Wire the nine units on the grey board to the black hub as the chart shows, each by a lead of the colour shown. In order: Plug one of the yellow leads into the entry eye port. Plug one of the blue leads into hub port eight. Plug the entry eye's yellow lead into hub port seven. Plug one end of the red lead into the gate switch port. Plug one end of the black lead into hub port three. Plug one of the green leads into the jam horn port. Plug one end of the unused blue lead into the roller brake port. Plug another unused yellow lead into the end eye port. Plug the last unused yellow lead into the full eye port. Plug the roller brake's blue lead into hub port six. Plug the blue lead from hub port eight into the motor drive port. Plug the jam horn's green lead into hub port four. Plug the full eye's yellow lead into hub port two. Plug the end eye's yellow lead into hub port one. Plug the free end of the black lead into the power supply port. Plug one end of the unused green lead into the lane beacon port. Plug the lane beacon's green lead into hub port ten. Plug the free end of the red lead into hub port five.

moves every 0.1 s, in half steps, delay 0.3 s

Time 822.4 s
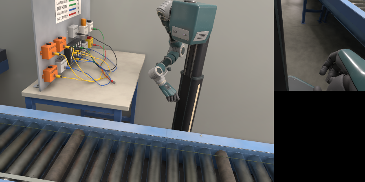C525 R576681606528593524564500423013t517527607i518567608m506543574r490540566l479539559e585615677

R501530498e500532500
R500538500e500538500
R500544497e500542500
R500550497e498544499
R500552497e497544500
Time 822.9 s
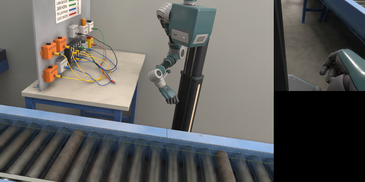C525 R576687606528593524564500423013t517527607i518567608m506543574r490540566l479539559e585622677

R501550498e497544500
R500544500e499542502
R500540500e500542500
R501540498e500542500
R501544498e500542500
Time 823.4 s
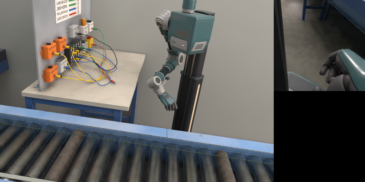C525 R576700606528593524564500423013t517527607i518567608m506543574r490540566l479539559e585633676

R500542497e500542500
R498542499e500542500
R500540497e500542500
R501540498e500542500
R501544498e500542500
